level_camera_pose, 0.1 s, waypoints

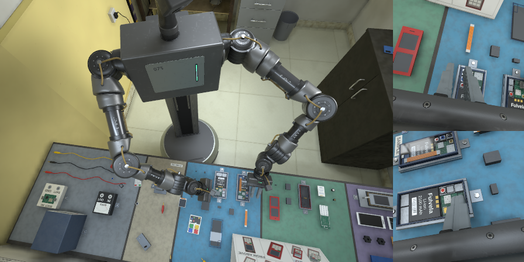R 81 1085 114, 68 73 -9, -13 0 -99, 0. L 265 1027 99, -9 79 -61, -99 0 14, 17. Base. Camera 1113, -2 91 40, 100 3 0
R520771278568573491487500401000 L566757275491579439401500514017 B500500500

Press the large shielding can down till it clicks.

R520775279566574490486500401000 L566757274491579439401500514017 B500500499
